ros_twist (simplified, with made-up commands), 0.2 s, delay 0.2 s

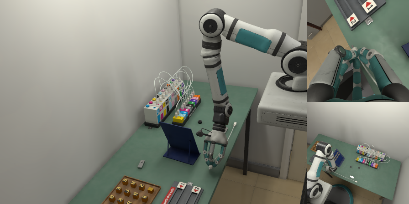R 351 173 870, 1 63 -77, -1 -77 -63, 6, tips 0 -10 142, 12 -5 149, 9 7 143, -9 7 142, -12 -4 149. Base. Camera 23 1170 1775, 45 -75 -48, -88 -46 -10

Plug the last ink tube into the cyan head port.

twist: {linear: {x: -0.001, y: -0.001, z: 0.024}, angular: {x: 0.00, y: 0.00, z: 0.00}}
gripper: {position: 0.000}
thumb: {thumb_x: 0.000, thumb_y: 0.000, thumb_z: 0.000}
index: {index_x: 0.000, index_y: 0.000, index_z: 0.000}
middle: {middle_x: 0.000, middle_y: 0.000, middle_z: 0.000}
ring: {ring_x: 0.000, ring_y: 0.000, ring_z: 0.000}
little: {little_x: 0.000, little_y: 0.000, little_z: 0.000}
cmd_vel: {linear: {x: 0.000, y: 0.000}, angular: {z: 0.00}}
